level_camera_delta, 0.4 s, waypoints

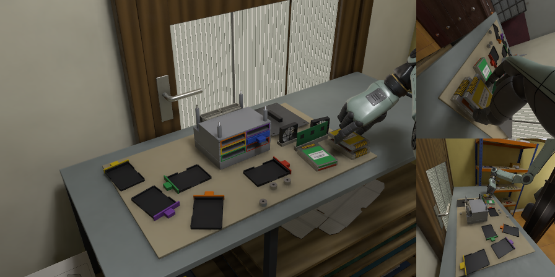R 357 599 936, -23 89 40, -88 -2 -47, 38, tips 19 17 149, 20 96 150, 8 52 77, -14 51 69. Base. Camera 654, -3 53 85, 100 6 0

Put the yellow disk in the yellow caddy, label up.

R412491456499500500486t501519497i502481497m500502499r500501498 B500500500
